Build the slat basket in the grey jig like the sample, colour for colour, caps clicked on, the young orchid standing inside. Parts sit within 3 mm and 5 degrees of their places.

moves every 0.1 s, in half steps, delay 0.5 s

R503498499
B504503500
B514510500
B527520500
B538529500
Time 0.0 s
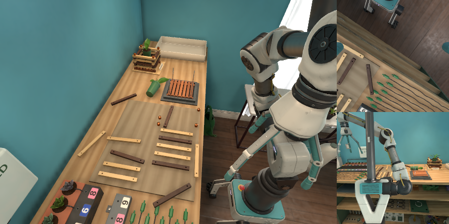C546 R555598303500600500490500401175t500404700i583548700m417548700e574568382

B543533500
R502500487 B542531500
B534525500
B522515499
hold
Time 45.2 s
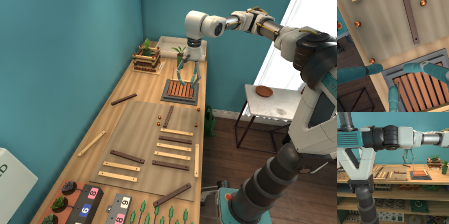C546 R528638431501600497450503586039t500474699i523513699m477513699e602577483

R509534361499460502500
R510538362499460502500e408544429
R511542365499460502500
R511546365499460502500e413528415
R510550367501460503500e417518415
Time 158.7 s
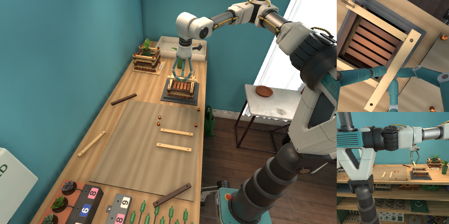C546 R519645454501600506483506402016t500482699i510508698m490508699e604565483

R502506497
hold
hold
R501498498
hold
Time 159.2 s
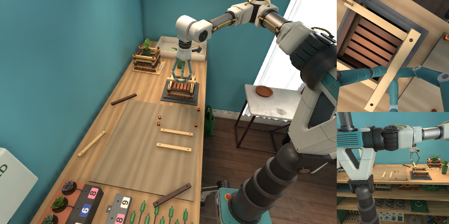C546 R519647454500600507483507402016t500482699i510507698m490508699e604565483

hold
hold
R502504497
R502514497
R502526497
R502534497
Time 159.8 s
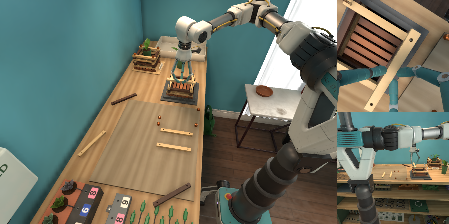C546 R519648454500600507483507402016t500482699i510508698m490508699e604565483

R502536497
R504534498
R501526498
R502520497
R501510498
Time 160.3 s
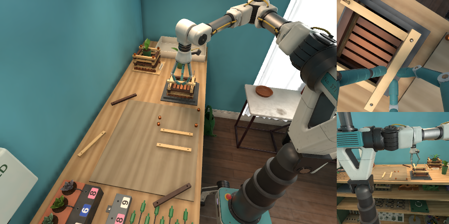C546 R519651454501600507483507402016t500482699i510508698m490508699e604566483

hold
hold
hold
R502498497t500503499i499498499m501498499
R502500497t500499500i500499500m501500500
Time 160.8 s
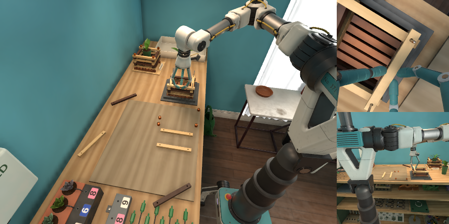C546 R519658454501600507483507402016t500482699i510508698m490508699e603567483

Ri501500500m499501500
R502496497t500499500i502501500m498501500
R502484497t500498500i503501500m497501500
R502468494t500497500i503502500m497501500
R501450481t500493500i509504500m491504500
R500438461t500495500i509504501m491504501
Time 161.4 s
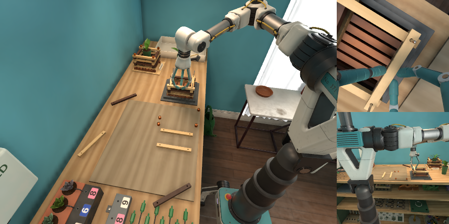C546 R519659454500600507483507402016t500481699i510508698m490508698e603567483

R498440424497500501500t500498500e474478492
R496452394i503501501m497501501e454472486
R495470371e442468483
R494488361497500501500i501500500m499500500
R495502360496500499500
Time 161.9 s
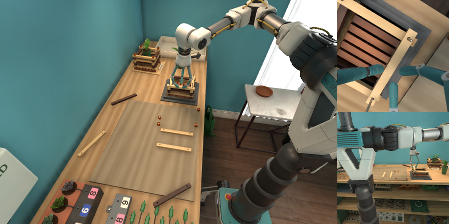C546 R519654453500600507483507402031t500475699i517511698m483511699e603567483

R494514361
R496526362496502499500
R495534364494502501500e412496455
R495544367
R495552374494500501500
